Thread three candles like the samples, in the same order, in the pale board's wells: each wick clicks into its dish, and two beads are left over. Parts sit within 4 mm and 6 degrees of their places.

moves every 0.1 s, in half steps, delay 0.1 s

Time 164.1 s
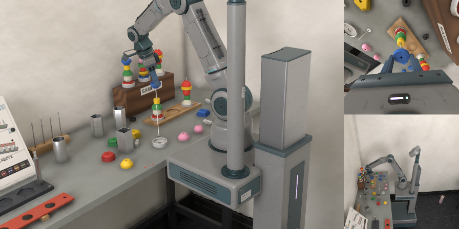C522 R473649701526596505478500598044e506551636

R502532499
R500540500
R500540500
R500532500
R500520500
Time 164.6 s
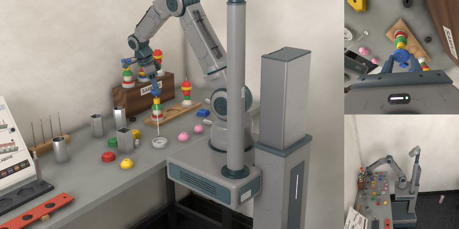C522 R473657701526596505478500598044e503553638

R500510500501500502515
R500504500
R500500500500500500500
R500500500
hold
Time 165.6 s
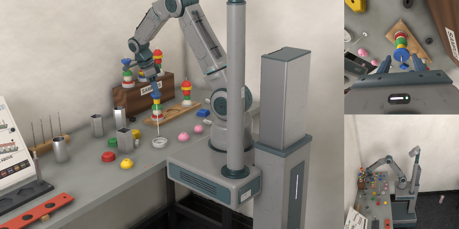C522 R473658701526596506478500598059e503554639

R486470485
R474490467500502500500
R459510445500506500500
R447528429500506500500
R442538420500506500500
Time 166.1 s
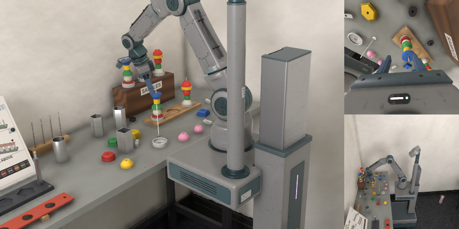C522 R466654692526596505481500598059e503552634

R452542414500508500500
R466544409498508501515
R487546406498508501500
R508548407498508501500
R531546410500508500500
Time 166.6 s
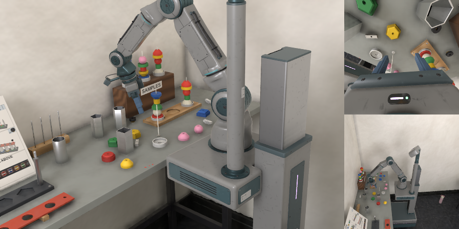C522 R457666669526596503487500599074e497553628

R546544416500508500500
R559542422500506500500
R563538429498506501500
R555530443
R543522459498504501500
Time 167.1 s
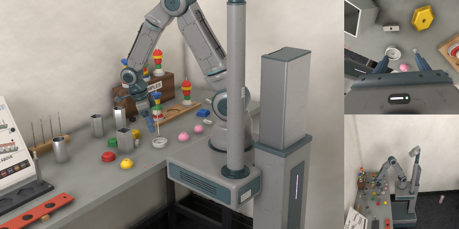C522 R470677649526597502494500600074e500549622

R528514472500504500500
R518508483
R510506489
R508504493
hold
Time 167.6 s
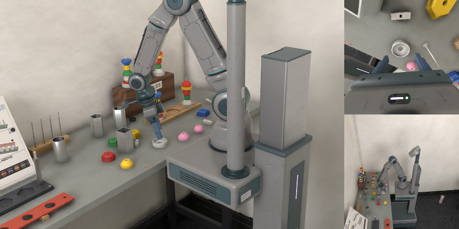C522 R476680643526597501496500600074e502548620

hold
hold
R503516498
R504534495
R504538495e467518503
R502530499
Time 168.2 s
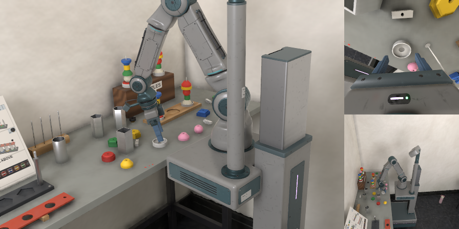C522 R477684642526597501496500600074e499550620

R502520499
R501512502
hold
hold
R500498500500500500460
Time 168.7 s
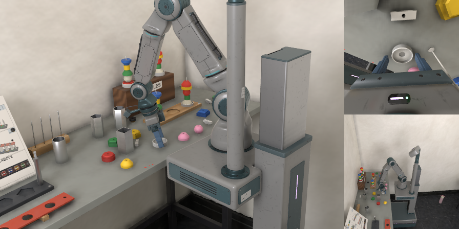C522 R477689642526597501496500600074e495552621

R500500500500500500460
R500500500500500500460
R500500500500500500490
R500496500500500500490
R500478500500500500490
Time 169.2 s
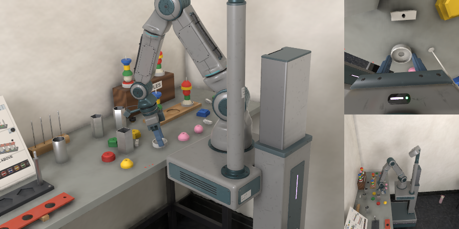C522 R477688642526597501496500600057e495552621

R503456501
R508426509500502500500
R515408521500504500500
R528406539500508500500
R540420557500512500500
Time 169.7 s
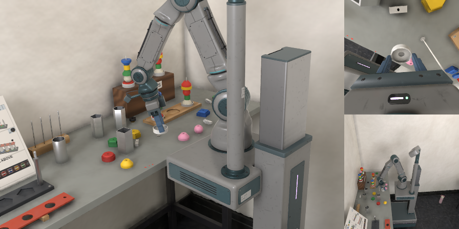C522 R479672645525597501497500600057e508546618

R551446576499514498500
R559472589499516498500
R556494597499518498500
R551504600502520499500
R538510605502520499500
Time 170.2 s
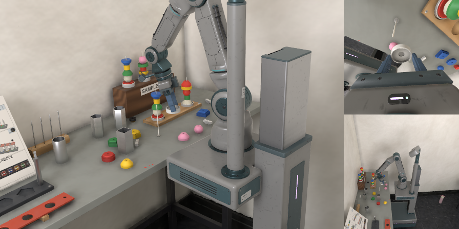C522 R493662666525597496512501599057e519543620

R524512609502520499500
R504514611502520499500
R487512612502520499500
R471512609500520500500
R458512608501518502500
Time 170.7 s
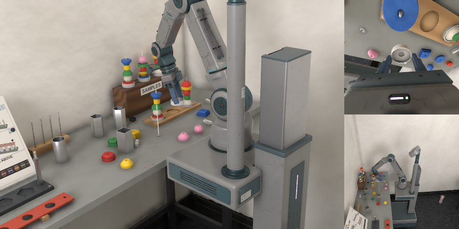C522 R495665695525596492530501595057e509550636

R451510603503518501500e449558564
R449510595503518501500
R455508577500514500500
R465506560500510500500
R479504540503506501500
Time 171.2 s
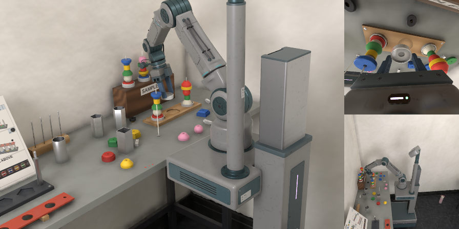C522 R484668719524596488544501590057e498565654

R485502522503504501500
R492500514
R495500507500502500500
R498500504
hold
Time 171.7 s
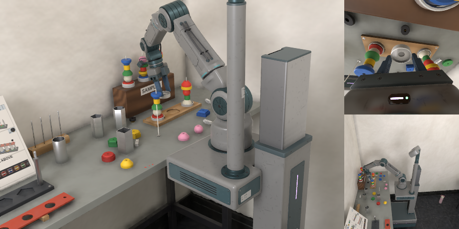C522 R481669724523597488546500589057e495569658

hold
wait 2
R509508495
R518518492
R527524487
R530528485
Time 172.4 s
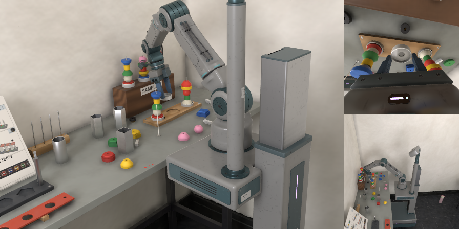C522 R483671723523597488546500589057e496569658

R529532483
R528536484
R521540488
R514542492
R507534496
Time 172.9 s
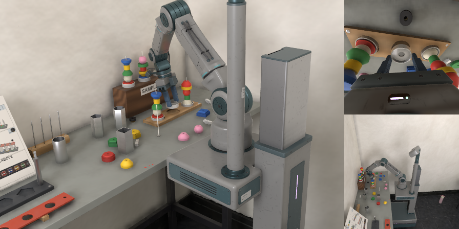C522 R490680719523597488546500589057e497569659

R502522499
R500514500
R500512500
R500508500
R502506499500500500515
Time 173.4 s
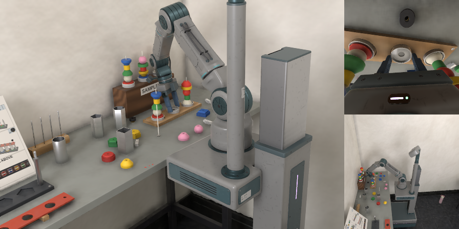C522 R491686719523597488546500589057e496572661

hold
hold
hold
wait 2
R498480501
R497458502
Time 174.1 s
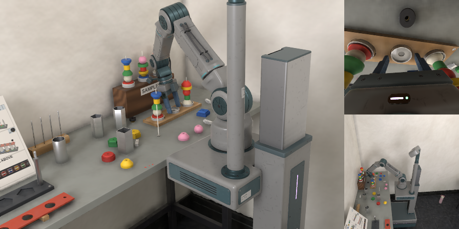C522 R491686718523597488546500589072e496572661

R496430498
R498414489
R502414464499500503500
R508428435
R511450412502500503500
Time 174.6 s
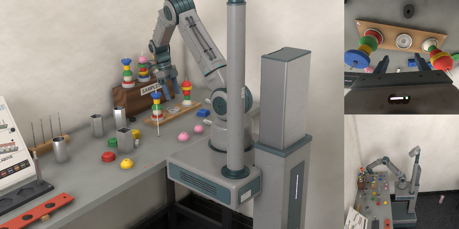C522 R491667714522597488546500589072e501563653

R510466402502500503500
R501474398502500503500
R487478399500500504460
R471478399500500504500
R460478403
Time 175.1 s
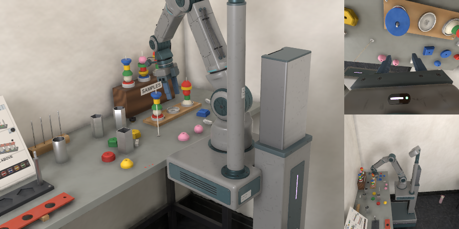C522 R490659688518598490546500589042e511548634

R451480408501500502500
R449482416502500503500
R454484432
R464488449499500503500
R475492468
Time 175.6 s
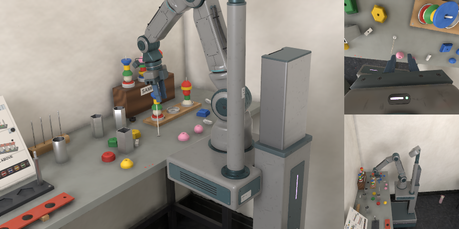C522 R478654667516598492546499589032e517543621

R483494480
R490496487
R493498492
R498500497501500502500
R500500500
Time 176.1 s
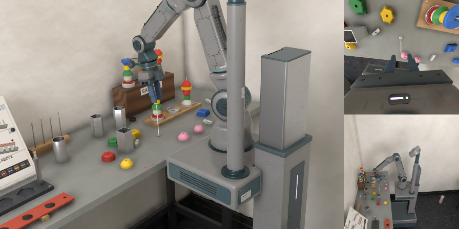C522 R475653663516598492546500589032e518543619

hold
hold
R497524499
R497548499
R497566499e454516517
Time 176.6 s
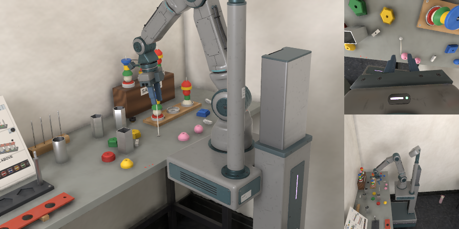C522 R474654663515599492546500589032e517543619

R500568500
R500560500
R500546500
R500526500
R500512500
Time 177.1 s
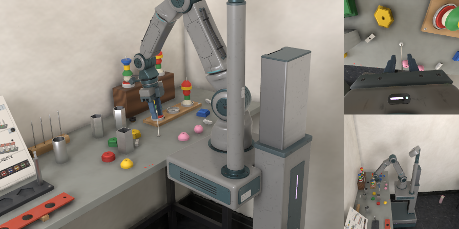C522 R474670663515599492546500589032e507547624

hold
R500500500
R500500500500500500468
hold
R500500500
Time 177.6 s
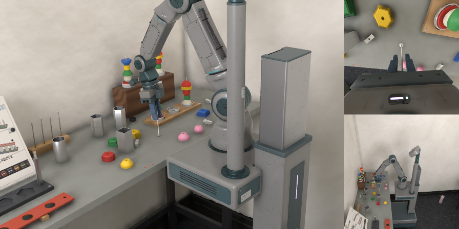C522 R474672663515599492546500589020e506548625

hold
R500496500
R504482502
R509464511
R524454533
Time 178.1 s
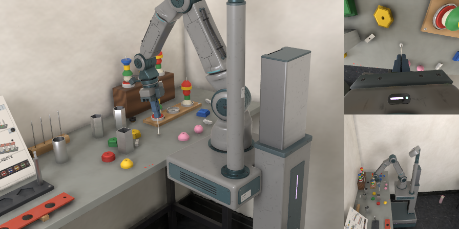C522 R474671663515599492546500589001e507547624

R538456557
R550472577
R553488587
R545498594499500498500
R533500601
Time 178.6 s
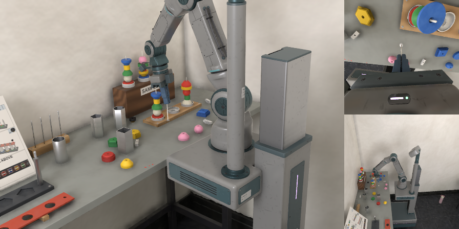C522 R484662678515599492546500589001e513546627

R517500606
R506500605
R498502603
R493502599
R490502582
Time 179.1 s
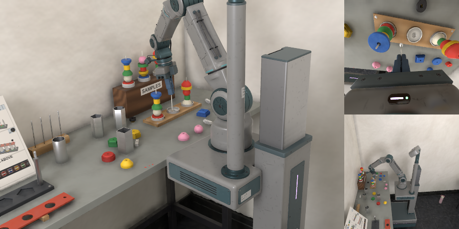C522 R488662707516598491546501589001e507553643

R490500562
R491500540
R495500526
R497500515
R499498510
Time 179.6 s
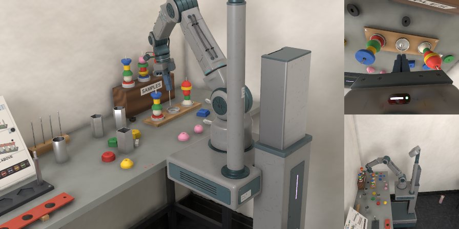C522 R486662720515598491546500589001e503560652

hold
hold
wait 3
R507506496
R516512491
R518518492
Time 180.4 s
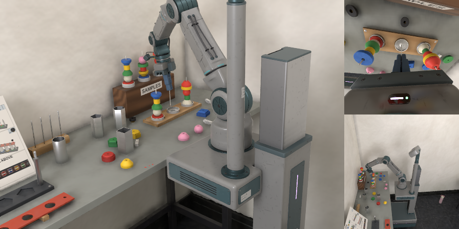C522 R487663720515598492546500589001e503561653

R515520494
R505518497
R501514497
R500512500
R500512500
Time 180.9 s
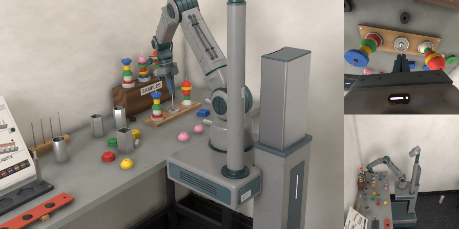C522 R489667719515598492546500589001e504561653

R500510500e489506502
R500508500
R500508500
R500514500
R500520500
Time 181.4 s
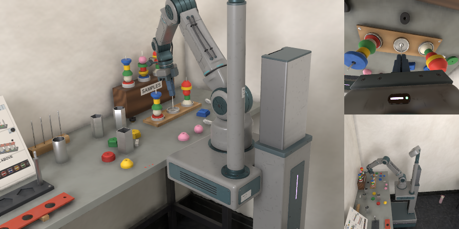C522 R489669719515598492546500589001e502562654

R500524500
hold
hold
R500512500
R500502500
R500498500
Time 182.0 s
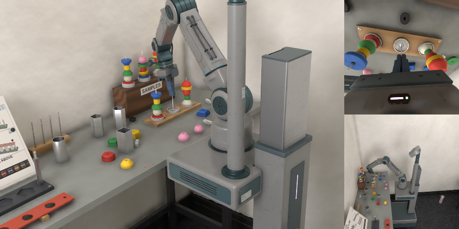C522 R489669719515598492546500589001e502562654

R500494500
hold
R500496500
hold
hold
hold
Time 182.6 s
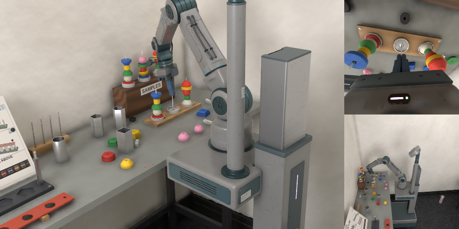C522 R489668719515598492546500589001e502562653

R500502500
R500504500500500500531
hold
hold
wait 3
R500482500
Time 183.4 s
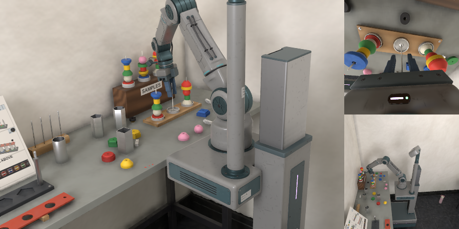C522 R489669719515598492546500589032e502562654

R498464501
R504456500
R515464498499500498500
R543484491497500495500
R570502485495500491500
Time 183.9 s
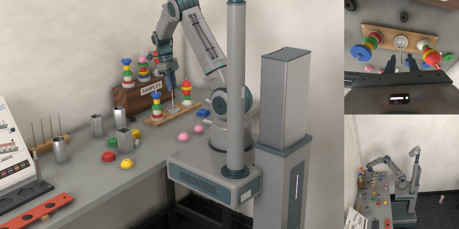C522 R490662719515598492546500589032e505559651

R593516481494502490500
R601522483493500488500
R605526494495500487500
R605526509495500487533
R601526527492500486500
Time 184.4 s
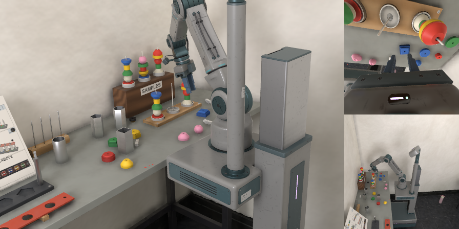C522 R513665716525596487546500589032e510557652

R597526543492500486500
R588530553495500487500
R580534553496500489500
R559536542498500492500
R538538529499500494500
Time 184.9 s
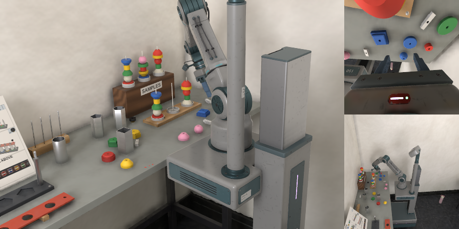C522 R538672726535592481547500589065e513566665

R520530514
R508524507
R504514502500500500500
R501510502e490508503
Re491506501
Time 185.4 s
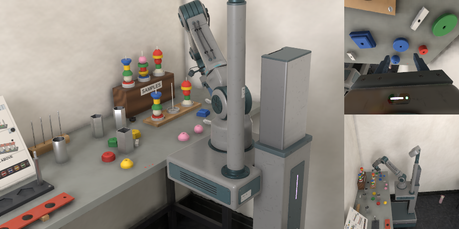C522 R543680730537591480547500588065e513572672

hold
hold
hold
hold
R497518499
R496534500
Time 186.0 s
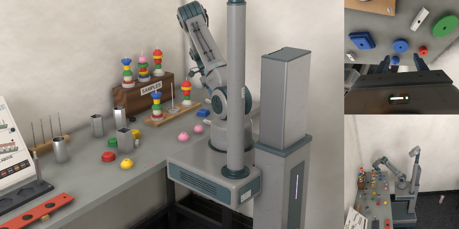C522 R543680730537591480547500588065e512573672

R496538500
R498530501
R500520500
R500512500
hold
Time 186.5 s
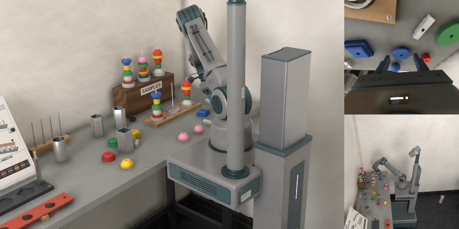C522 R543688730537591480547500588065e511577675

hold
R500500500500500500460
R500500500500500500460
R500500500500500500460
R499498498500500500490
